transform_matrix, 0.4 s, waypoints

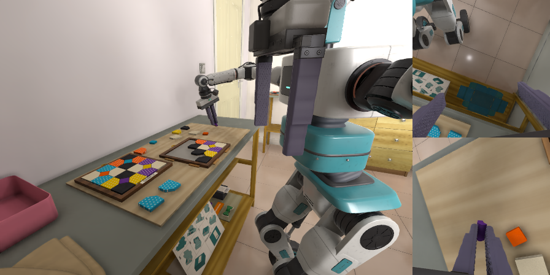R 370 -490 880, -26 -17 -95, 80 51 -31, 14. L 321 300 1081, 0 0 -100, 0 100 0, 128. Base. Camera 440 590 1180, -2 -94 -34, -100 3 -4
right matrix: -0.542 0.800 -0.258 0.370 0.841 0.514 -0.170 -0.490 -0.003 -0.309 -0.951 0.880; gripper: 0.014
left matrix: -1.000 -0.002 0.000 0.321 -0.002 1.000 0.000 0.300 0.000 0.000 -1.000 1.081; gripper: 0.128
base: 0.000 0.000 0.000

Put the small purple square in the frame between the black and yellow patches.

right matrix: -0.438 0.845 -0.307 0.413 0.899 0.412 -0.149 -0.350 0.001 -0.342 -0.940 0.879; gripper: 0.009
left matrix: -1.000 -0.002 0.001 0.321 -0.002 1.000 -0.001 0.299 -0.001 -0.001 -1.000 1.081
